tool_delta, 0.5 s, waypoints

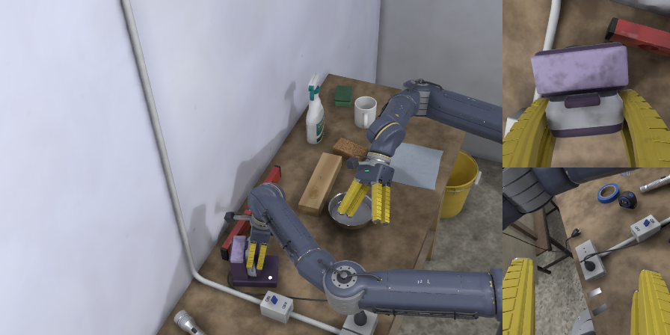R 181 1303 1108, -34 61 -72, -56 48 68, 110. L -114 1495 1167, -20 98 2, 10 0 99, 74. Camera 2478, -6 70 71, 100 9 0

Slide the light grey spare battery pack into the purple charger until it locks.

R500500500 L500500496500499500485
